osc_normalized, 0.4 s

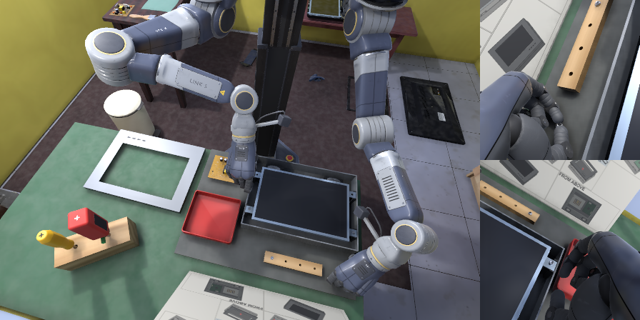R 454 -72 955, 2 18 -98, 99 -14 0, 7, tips 17 31 106, 18 63 108, 7 43 74, -10 40 66, -21 39 59. L 666 183 844, 0 0 -100, -62 79 0, 0, tips 17 -35 106, 19 -55 108, 6 -44 70, -10 -40 62, -21 -39 56. Base. Camera 760 -86 1576, -52 -3 -86, -8 100 1

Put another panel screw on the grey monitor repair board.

[0.000, 0.000, 0.000, 0.000, 0.000, 0.000, 0.84, 0.000, 0.000, 0.000, 0.000, 0.000, 0.000, 0.000, 0.000, 0.000, 0.000, 0.000, 0.000, 0.000, 0.000, 0.000, 0.001, 0.001, 0.066, 0.000, 0.000, 0.000, 1.00, 0.000, 0.000, 0.000, 0.000, 0.000, 0.000, 0.000, 0.000, -0.011, 0.000, -0.006, -0.005, 0.000, -0.007, -0.005, 0.000, 0.000, 0.000]
